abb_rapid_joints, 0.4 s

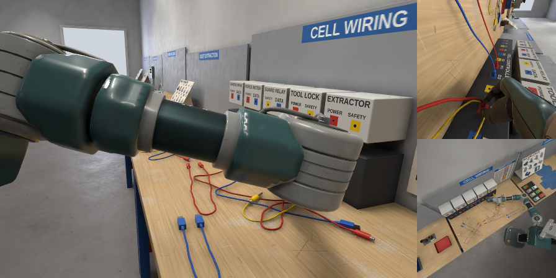R joints 59 63 -66 86 32 -32 -15, 695 -404 71, 57 -59 -58, 73 69 1, 0, tips 13 35 124, 17 56 126, 7 46 62, -11 43 55, -22 42 50. Torso joints 611. Base. Camera -126 -492 339, 87 43 -25, 45 -89 1
MoveAbsJ [58.9,63.2,-66.4,86.1,32.1,-31.7,-15.0], vmax, fine, tool0;
g_MoveTo 0.2;
Set_thumb [13.4,35.5,124.3];
Set_index [17.0,55.7,125.7];
Set_middle [6.5,45.6,62.3];
Set_ring [-10.5,42.9,55.2];
Set_little [-22.2,42.4,50.4];
Set_torso [611.5];
Set_base [0.0,0.0,0.0];

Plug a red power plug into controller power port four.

MoveAbsJ [58.4,63.1,-65.8,86.8,30.6,-32.6,-13.8], vmax, fine, tool0;
g_MoveTo 1.9;
Set_thumb [13.0,33.6,124.3];
Set_index [16.7,57.3,125.8];
Set_middle [6.5,44.8,63.0];
Set_ring [-10.8,43.2,54.9];
Set_little [-21.8,42.4,50.3];
Set_base [0.2,-0.2,-0.1];
